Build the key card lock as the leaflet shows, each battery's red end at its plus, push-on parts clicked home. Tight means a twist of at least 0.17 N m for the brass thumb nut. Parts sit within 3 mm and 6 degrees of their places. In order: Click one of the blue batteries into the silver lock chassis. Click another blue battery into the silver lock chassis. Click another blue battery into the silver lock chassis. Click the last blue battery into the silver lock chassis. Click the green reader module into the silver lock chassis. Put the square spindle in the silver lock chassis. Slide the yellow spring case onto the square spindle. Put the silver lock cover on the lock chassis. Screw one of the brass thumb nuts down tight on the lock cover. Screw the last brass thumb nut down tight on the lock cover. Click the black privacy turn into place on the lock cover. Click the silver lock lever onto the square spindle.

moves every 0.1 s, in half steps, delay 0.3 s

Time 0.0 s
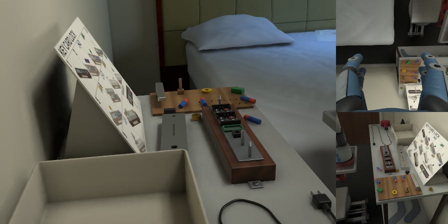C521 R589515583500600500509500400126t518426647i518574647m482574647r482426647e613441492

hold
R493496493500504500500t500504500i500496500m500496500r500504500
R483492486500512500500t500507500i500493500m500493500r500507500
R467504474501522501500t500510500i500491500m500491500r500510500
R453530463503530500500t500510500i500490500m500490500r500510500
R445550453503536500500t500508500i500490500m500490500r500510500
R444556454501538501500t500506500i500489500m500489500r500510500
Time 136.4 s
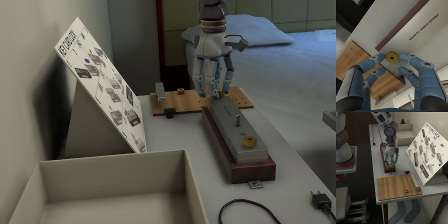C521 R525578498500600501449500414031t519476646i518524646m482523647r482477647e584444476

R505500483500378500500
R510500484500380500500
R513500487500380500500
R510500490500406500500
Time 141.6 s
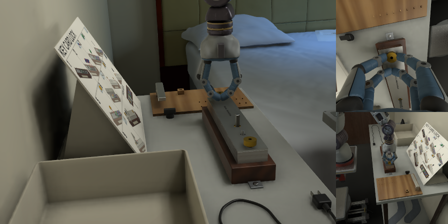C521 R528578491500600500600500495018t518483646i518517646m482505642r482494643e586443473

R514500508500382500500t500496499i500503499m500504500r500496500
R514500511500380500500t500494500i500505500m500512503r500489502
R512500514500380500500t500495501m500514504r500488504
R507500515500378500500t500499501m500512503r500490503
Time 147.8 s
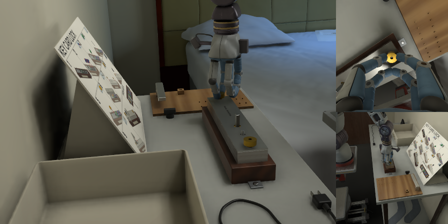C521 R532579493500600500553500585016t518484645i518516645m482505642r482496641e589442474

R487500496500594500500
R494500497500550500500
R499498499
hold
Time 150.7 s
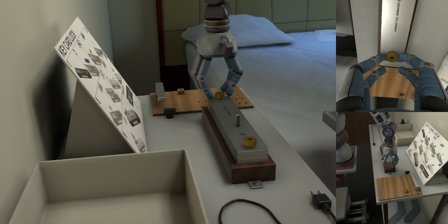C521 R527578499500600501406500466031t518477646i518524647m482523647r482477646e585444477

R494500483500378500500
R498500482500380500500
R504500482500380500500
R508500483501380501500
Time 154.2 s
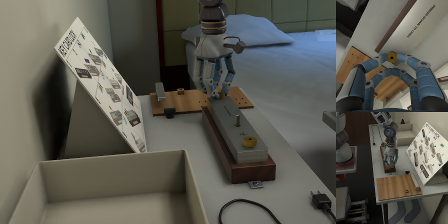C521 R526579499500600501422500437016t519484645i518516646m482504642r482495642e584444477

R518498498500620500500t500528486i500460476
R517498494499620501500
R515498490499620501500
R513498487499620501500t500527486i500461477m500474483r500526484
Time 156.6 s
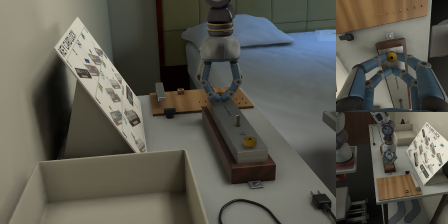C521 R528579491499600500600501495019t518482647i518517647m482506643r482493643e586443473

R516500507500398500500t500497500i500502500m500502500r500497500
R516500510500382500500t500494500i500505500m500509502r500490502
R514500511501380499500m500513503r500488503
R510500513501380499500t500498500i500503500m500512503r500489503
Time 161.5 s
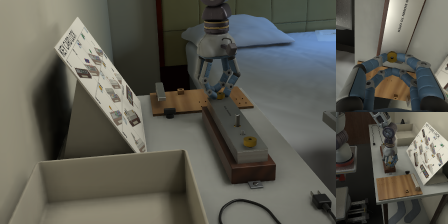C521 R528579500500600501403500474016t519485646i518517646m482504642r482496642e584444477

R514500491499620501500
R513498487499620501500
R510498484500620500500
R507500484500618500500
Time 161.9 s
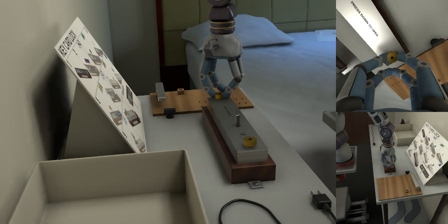C521 R531579499500600501418500557016t519485646i518517646m482504642r482496642e587443477

R503500483500618500500
R500500483499612501500
R498500490500574500500
hold
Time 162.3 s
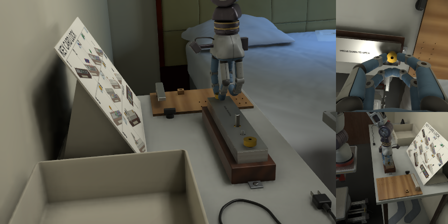C521 R533579496500600501489499599016t518485646i518516646m482504642r482496642e588443475

hold
hold
R500498497500530500500
R497498492500560500500
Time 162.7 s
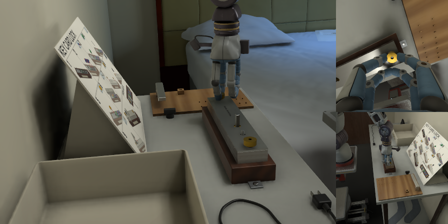C521 R533579494500600501531499595016t518485646i518516646m482504642r482496642e588443474

R494500492500572500500
R496500493500568500500
R497500494499546501500
hold
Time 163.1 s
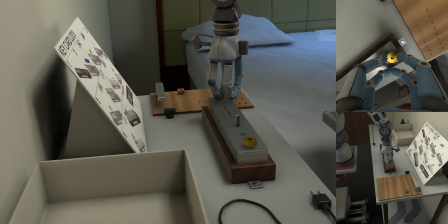C521 R532579493500600501555500584016t517485646i518517646m482504642r482496642e588443474

R500500500500506500500
hold
hold
R503498500t502531482i500457472m500468476r500532477
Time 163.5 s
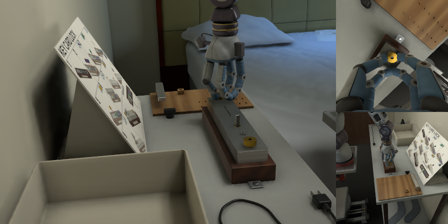C521 R531579492499600500574501567016t517485646i518517645m482504642r482496642e588443474

Rt501512496i500483494m500487494r500512494
R500496500t500499500i500500501m500499500r500501500
R500496500m500500499r500500499
R500496500t500500499i500500499m500500499r500500499
R500494500t500500499i500500499m500500499
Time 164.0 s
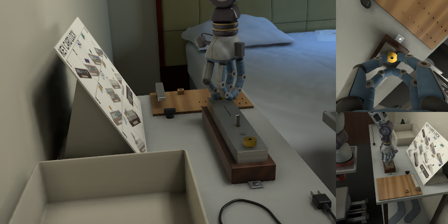C521 R531579492500600500574500567017t517484646i518517646m482505642r482495642e588443474

R499478501500498500500t500499499i500502499m500502500r500499500
R490462504500492500500t501494500i500506500m500510502r500490502
R462464519500470500500t501491500i500509500m500515503r500485503
R433482532500448500500t501494501i500506500m500515503r500485503
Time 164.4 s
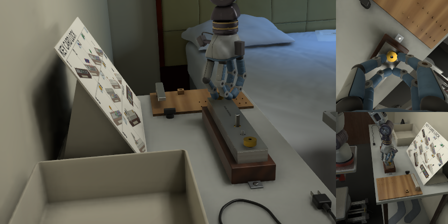C521 R531578492500600500575500566022t516481646i518519646m482507643r482493642e589442474

R414510542499432499500i500502500m500511502r500489502
R409532545500426500500t501500500
R412548545500428500500t501500500
R419548541500434500500r500498501
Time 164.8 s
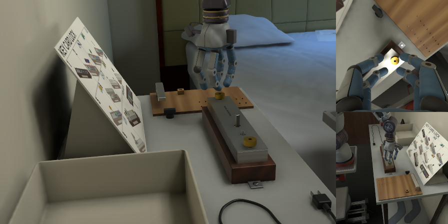C521 R524572496500600500560500580036t517474646i518526646m482520645r482480645e588443474

R438546532500450500500
R459538519501468501500
R480522509501484501500
hold
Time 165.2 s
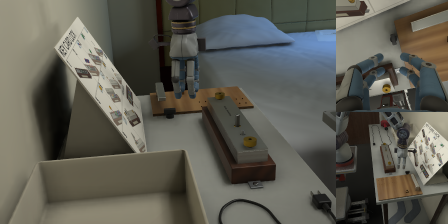C521 R506580505501600500513500599036t518474646i518526646m482525646r482475646e569452482

hold
hold
R500514500499498501500t500503500i500497500m500498500r500504500
R500526500t500505500i500496500m500496500r500505500
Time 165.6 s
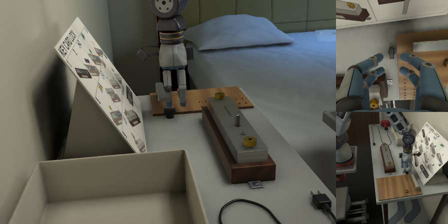C521 R501585508501600500498500600036t518474646i518526646m482526646r482474647e563456484

R501530501i500496500r500505500
R500524500t500505500i500496500m500496500r500505500
R500516500t500505500i500496500m500496500r500505500
R500510500t500505500i500496500m500496500r500505500
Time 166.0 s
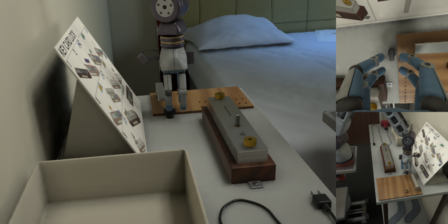C521 R501589508500600500497501600030t518477646i518523646m482523646r482477647e562457485

Rt500505500i500496500m500496500r500505500
R500504500t500505500i500496500m500496500r500505500
Rt500505500i500496500m500496500r500505500
Rt500504500i500496500m500496500r500505499
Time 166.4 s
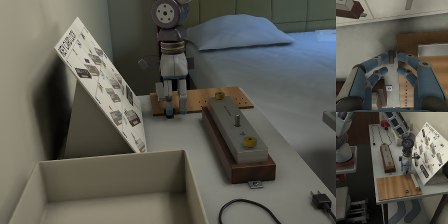C521 R501592508500600500497500600020t518483646i518519646m482519646r482483647e560459486

Ri500496500m500496500r500504499
Rt500501500i500499500m500496500r500502500
R501494499m500501500
R501474496t500510495i500486494m500489495r500512494
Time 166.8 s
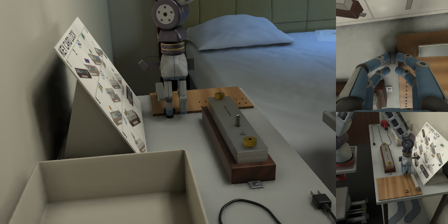C521 R501592508500600500497500600010t518489647i518515647m482514646r482488646e559459486

R507452487t500519491i500474487m500477488r500524487
R522438460t500523487i500468481m500471483r500529482
R538434431500498500500i500468481
R551446410t500521488i500468482m500475485r500524485
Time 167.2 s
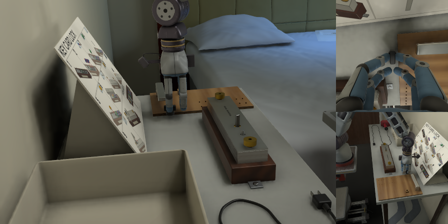C521 R501589507500600500497500600007t518490646i518513646m482508644r482495644e561458485

R556460399499498499500t500520489i500469483m500476486r500523486
R558470394499496499500
R559472393
R560474394499498499500i500470484m500477487r500522487
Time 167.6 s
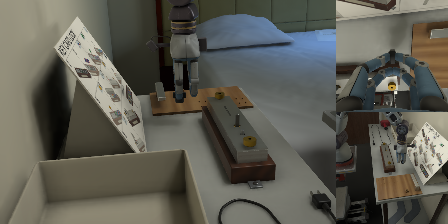C521 R509577492500600500496500600006t518491645i518513646m482507643r482497643e573449477

R560472394499498499500
R559472393499498499500
R559474393499498499500t500519490m500478487
R556486396499496499500
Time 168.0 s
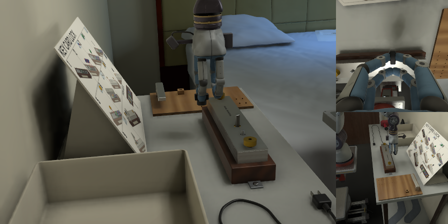C521 R521571470500600500493500600006t518491646i518513646m482507643r482497643e587442466

R554502402
R538528429i500471485m500478488r500521488
R521542461
R507534484
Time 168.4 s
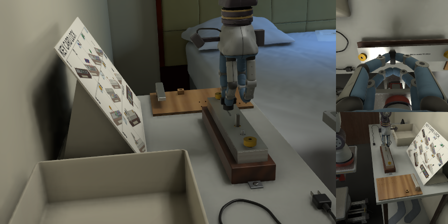C521 R533567448500600500491500600006t518491646i518513646m482507643r482497643e600439460

Rm500479488
hold
hold
R501504499503500500500t500518491i500472485m500479489r500520488
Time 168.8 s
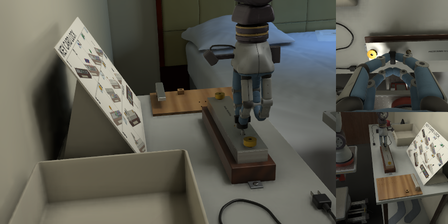C521 R537573440501600500491500600006t518491646i518513646m482507644r482496643e598440457

R501508499506498500500
R501510499
R500510500
R500510500t500517491i500473486m500480489r500519489
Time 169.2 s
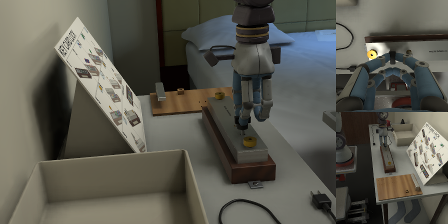C521 R537573440501600501491499600006t519491646i518513646m482507644r482496643e597440457

R500510500i500474487m500481490
R500508500r500518490
hold
R500502500t500517492
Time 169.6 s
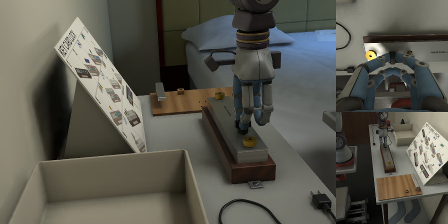C521 R538576440501600502490498600006t519491646i518513646m482507644r482496643e595440456

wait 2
R500508500
R500514500t500516492i500476488m500483491r500517491
R500520500t500515492i500477489m500484491r500516491
R500526500
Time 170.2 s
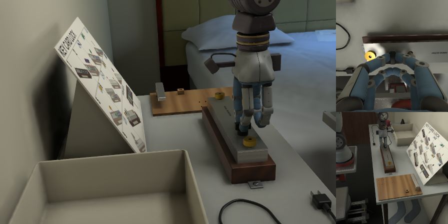C521 R538576439501600502490498600006t518491646i518513646m482507644r482496643e594441456

R500530500t500517492i500474488m500481490r500519490
R500532500t500522488i500467483m500475484r500525484
R500534500t500526484i500461477m500468478r500531477
R500534500t500528483i500459475m500467476r500533475
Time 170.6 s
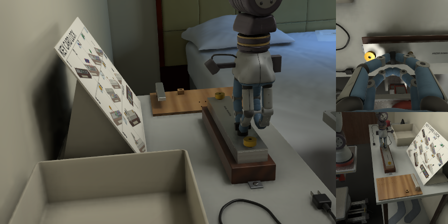C521 R538577440500600502490498600006t518492645i518513644m482507644r482496644e594441455

R500534500t500529482i500458473m500465474r500534473
Rt500530481i500455471m500463472r500536471
Rt500531480i500455470m500462471r500537470
Rm500462470
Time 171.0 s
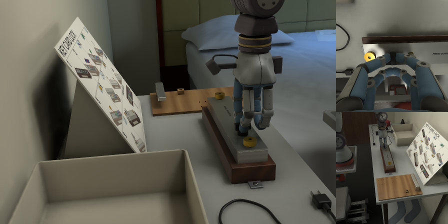C521 R537578439498600502490498600005t518492644i518514644m482506643r482497643e594441455

R501532501
R500522500
R500512500
R500504500
R500498500m500463471r500536471
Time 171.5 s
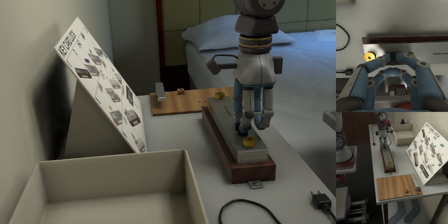C521 R537578439498600502490498600005t518492644i518513643m482506643r482497643e594441455

R500498500t501530480i500456470m500464472
Rt500529481i500457471m500465473r500535473
Rt500528482i500459473m500466475r500533475
Rt500527483i500460474m500467477r500532476
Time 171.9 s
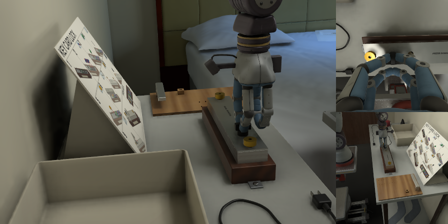C521 R538577439500600502490498600005t518492645i518513645m482506643r482497643e594441455

Rt500521489i500469483m500475484r500525484
Rt500507497i500488496m500491496r500509496
R500502500t500499500i500499500m500499500r500501500
R500504500i500501500m500500499r500499500
Rt500500499m500500499
R500506500t500500499i500501500m500500499r500500499
Rt500498500i500503501m500502500r500498500
Rt500496500i500505501m500503500r500497500
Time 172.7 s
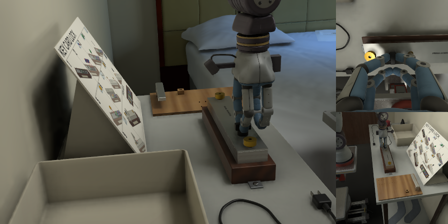C521 R538577440501600502490498600009t518489645i518514645m482508644r482495644e594441455

R500502500t500496500
R500496500t500498500i500506502
R500490500i500504501m500502500r500498500
R500482500t500498501i500501501m500504502r500493502
R500480500m500505502r500492502
